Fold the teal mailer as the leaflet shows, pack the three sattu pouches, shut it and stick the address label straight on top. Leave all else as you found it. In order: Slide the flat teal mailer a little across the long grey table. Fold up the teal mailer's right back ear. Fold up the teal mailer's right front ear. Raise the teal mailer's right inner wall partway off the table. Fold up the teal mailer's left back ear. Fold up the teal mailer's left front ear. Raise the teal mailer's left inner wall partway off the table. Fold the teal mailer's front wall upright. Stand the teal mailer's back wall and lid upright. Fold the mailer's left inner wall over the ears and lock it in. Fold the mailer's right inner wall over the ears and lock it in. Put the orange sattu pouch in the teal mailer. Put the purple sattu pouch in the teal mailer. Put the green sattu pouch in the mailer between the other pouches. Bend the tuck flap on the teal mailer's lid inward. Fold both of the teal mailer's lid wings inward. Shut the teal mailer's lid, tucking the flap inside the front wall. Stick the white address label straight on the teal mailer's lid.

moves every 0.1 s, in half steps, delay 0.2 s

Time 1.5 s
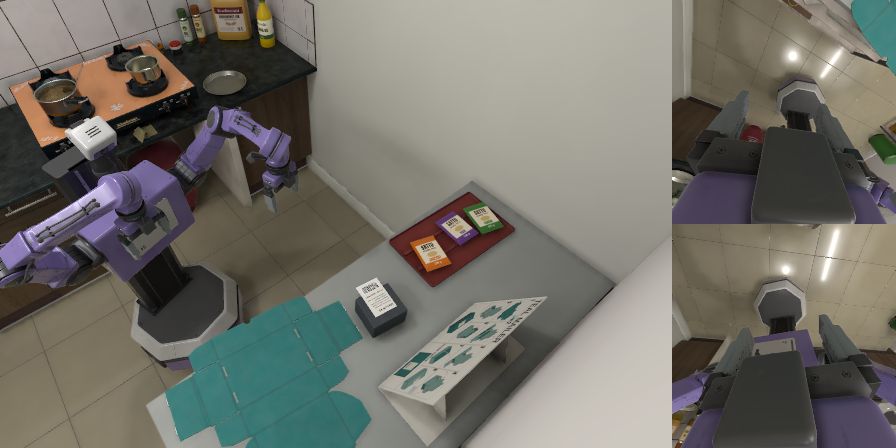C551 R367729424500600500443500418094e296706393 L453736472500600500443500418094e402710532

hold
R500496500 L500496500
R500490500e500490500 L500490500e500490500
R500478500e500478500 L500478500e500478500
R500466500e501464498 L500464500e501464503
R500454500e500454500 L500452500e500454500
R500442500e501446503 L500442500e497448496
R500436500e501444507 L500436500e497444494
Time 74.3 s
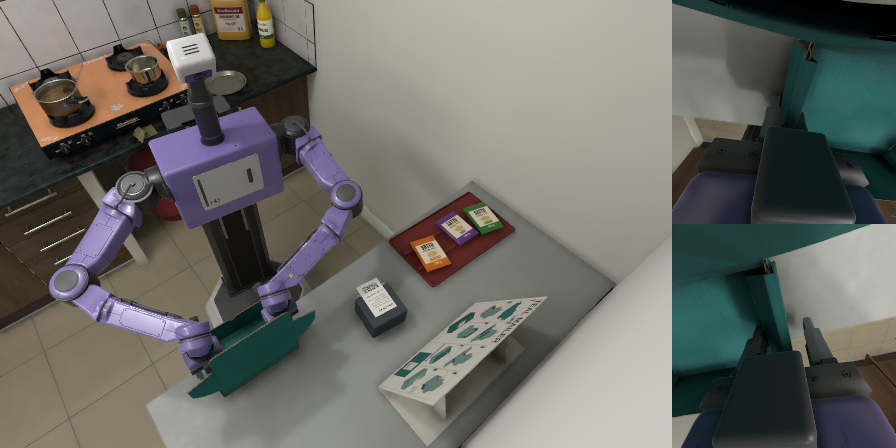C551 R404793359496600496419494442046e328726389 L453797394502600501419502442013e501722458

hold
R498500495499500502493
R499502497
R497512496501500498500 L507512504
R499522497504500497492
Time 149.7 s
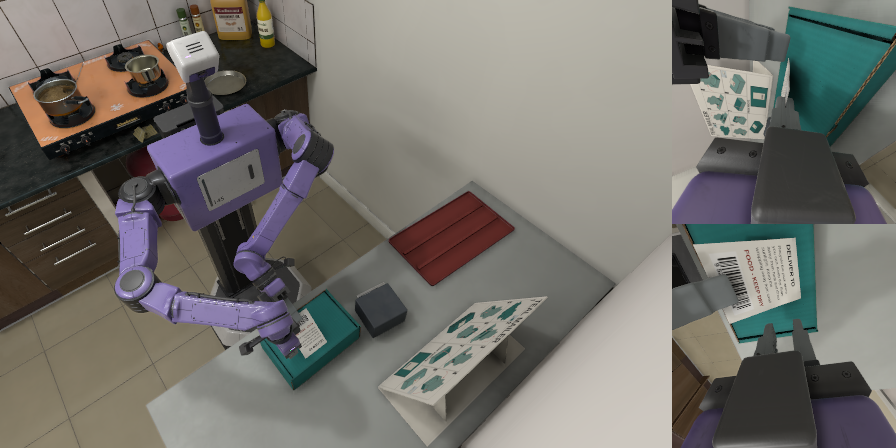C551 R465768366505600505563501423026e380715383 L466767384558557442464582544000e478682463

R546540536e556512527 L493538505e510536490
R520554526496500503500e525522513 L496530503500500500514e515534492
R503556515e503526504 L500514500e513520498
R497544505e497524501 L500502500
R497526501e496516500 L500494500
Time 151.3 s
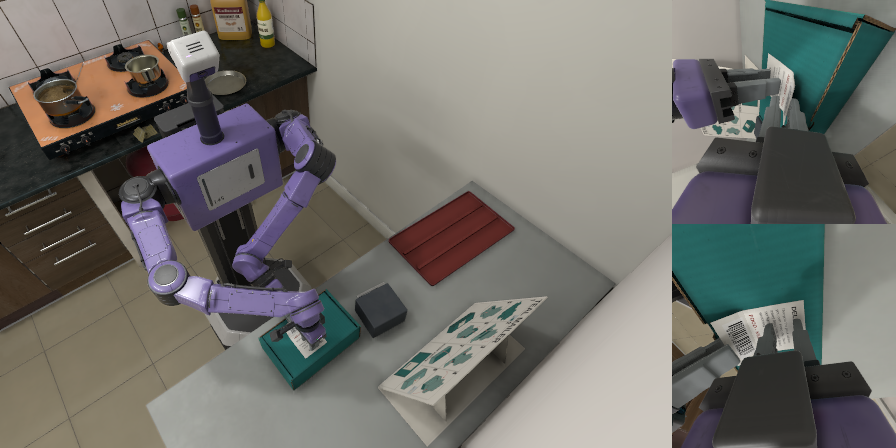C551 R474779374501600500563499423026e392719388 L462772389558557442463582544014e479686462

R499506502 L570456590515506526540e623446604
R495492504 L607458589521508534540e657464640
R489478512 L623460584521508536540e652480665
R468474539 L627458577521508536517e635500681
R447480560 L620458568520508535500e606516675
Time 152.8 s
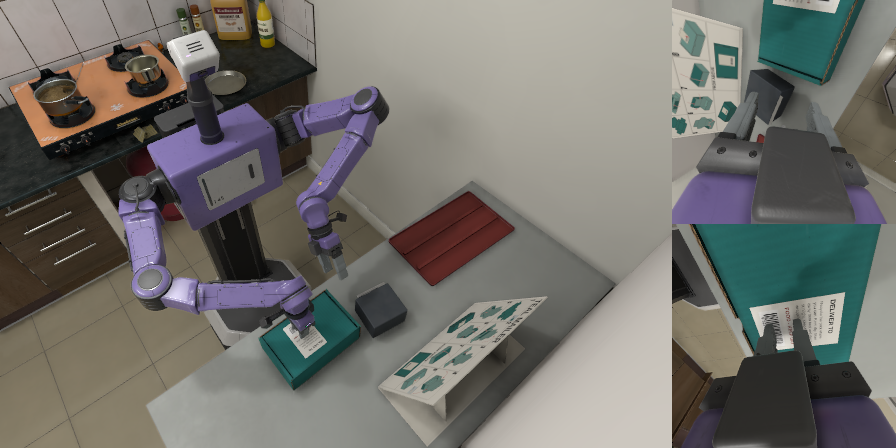C551 R467779383501600499563499423026e383718384 L493757416528584453444554563070e518678508

R476420481509500491540e457474484
R446396453512500486540e421464474
R417406431513500484515e396474474
R396424411515500485500e380484479
R395434408514500487500e388492488
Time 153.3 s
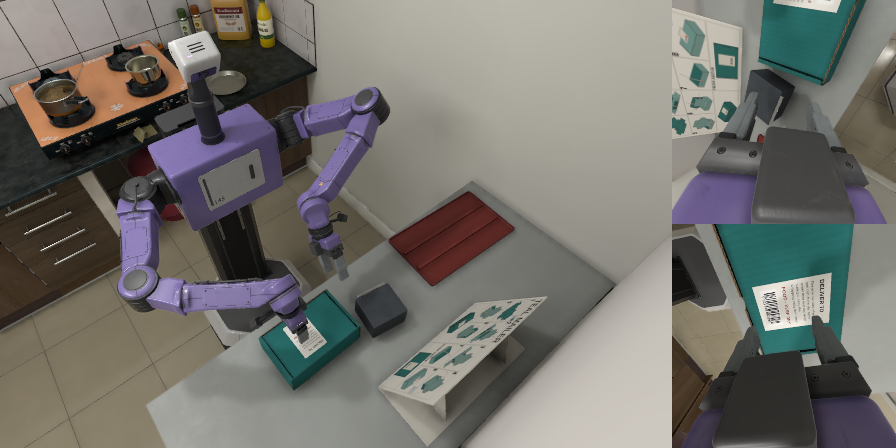C551 R460765377507600505563499423080e372713380 L493757416528584453444554563070e518678508

R425458433509500491500e424490494
R462478466e462496500
R490494493
hold
hold
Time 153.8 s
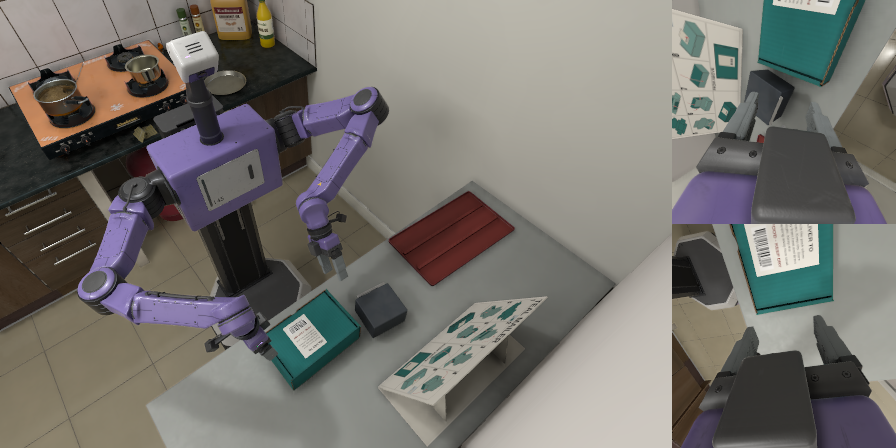C551 R445757365514598511563500423080e357712379 L493757416528584453444554563070e518678508

hold
hold
hold
hold
hold
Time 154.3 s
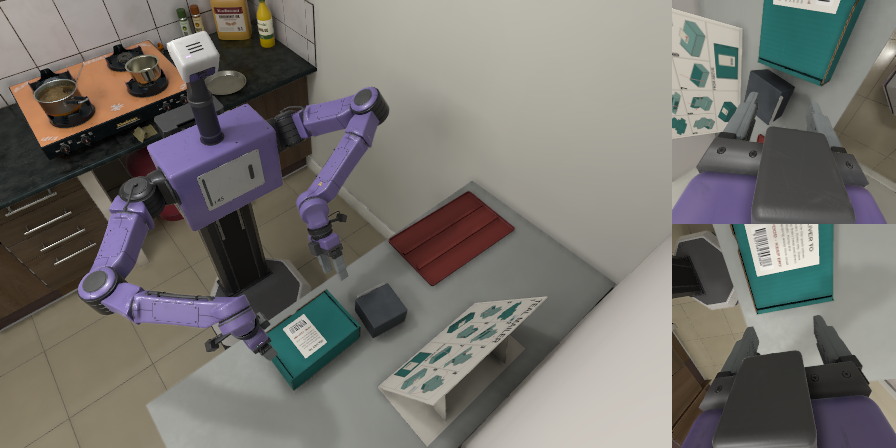C551 R445757365514598511563500423080e357712379 L493757416528584453444554563070e518678508

hold
hold
hold
hold
hold
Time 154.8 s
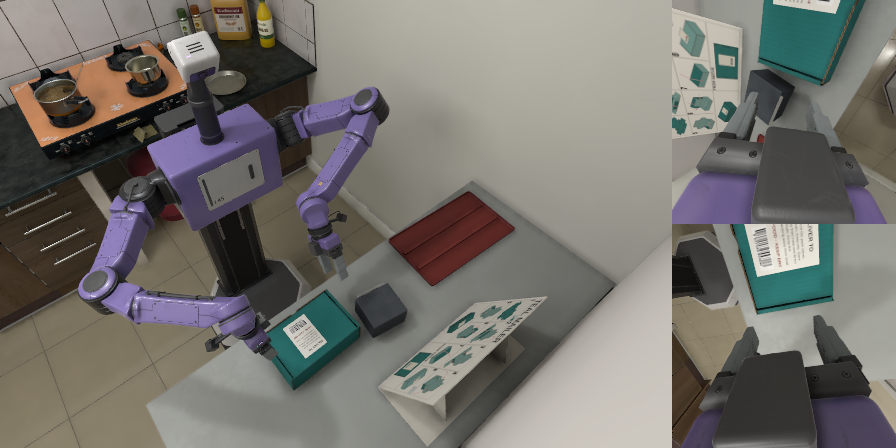C551 R445757365514598511563500423080e357712379 L493757416528584453444554563070e518678508

hold
hold
hold
hold
hold
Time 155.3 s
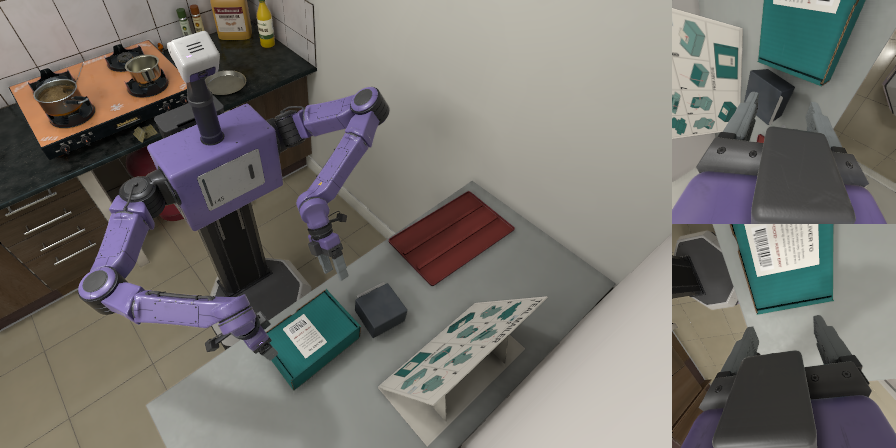C551 R445757365514598511563500423080e357712379 L493757416528584453444554563070e518678508

done
